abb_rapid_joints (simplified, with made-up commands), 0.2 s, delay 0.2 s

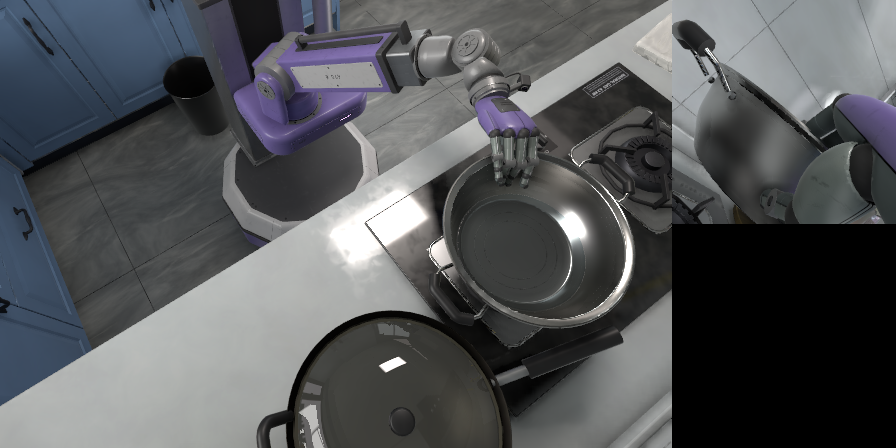R joints -23 120 38 -61 -58 42, 670 93 970, 64 -38 -67, 65 -19 73, 7, tips 15 35 122, 21 67 122, 5 48 120, -12 54 118, -26 72 108. Torso joints 264. Camera 814 -334 1574, -36 21 -91, 56 83 -3
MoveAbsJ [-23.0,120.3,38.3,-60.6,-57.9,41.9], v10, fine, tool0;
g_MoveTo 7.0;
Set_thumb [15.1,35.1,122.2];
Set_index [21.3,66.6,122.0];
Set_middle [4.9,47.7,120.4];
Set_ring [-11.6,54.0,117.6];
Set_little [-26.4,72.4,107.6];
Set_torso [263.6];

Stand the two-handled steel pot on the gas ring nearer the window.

MoveAbsJ [-28.1,115.4,30.3,-68.2,-58.8,49.9], v200, fine, tool0;
g_MoveTo 0.0;
Set_thumb [17.1,73.8,99.1];
Set_index [21.1,57.8,120.4];
Set_middle [4.9,45.9,119.4];
Set_ring [-11.5,53.8,117.5];
Set_little [-26.8,67.3,107.5];
